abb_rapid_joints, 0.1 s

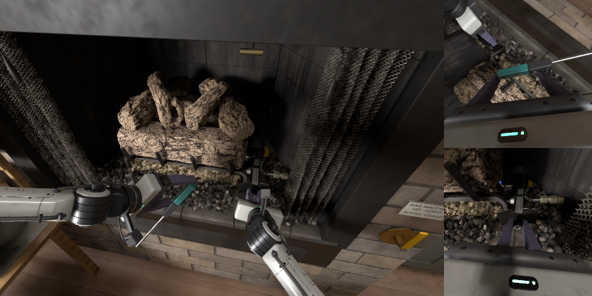R joints 15 3 -38 82 -34 -46 -114, 611 -61 580, 87 2 -49, -9 -98 -19, 25. L joints 86 59 -122 117 9 -27 -36, 525 172 674, 66 -41 -63, -25 67 -70, 105. Torso joints 189. Base. Head 6 40. Camera 155 8 1168, 76 7 -64, 10 -100 0
T_ROB_R: MoveAbsJ [14.5,2.5,-37.7,81.9,-33.7,-46.4,-113.6], vmax, fine, tool0;
T_ROB_R: g_MoveTo 25.5;
T_ROB_L: MoveAbsJ [86.3,59.2,-121.8,116.8,8.6,-27.5,-35.6], vmax, fine, tool0;
T_ROB_L: g_MoveTo 104.6;
Set_torso [188.9];
Set_base [0.0,0.0,0.0];
Set_head [5.6,40.1];

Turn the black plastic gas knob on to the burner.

T_ROB_R: MoveAbsJ [16.6,0.4,-40.5,79.1,-38.5,-52.3,-117.1], vmax, fine, tool0;
T_ROB_R: g_MoveTo 0.5;
T_ROB_L: g_MoveTo 103.1;
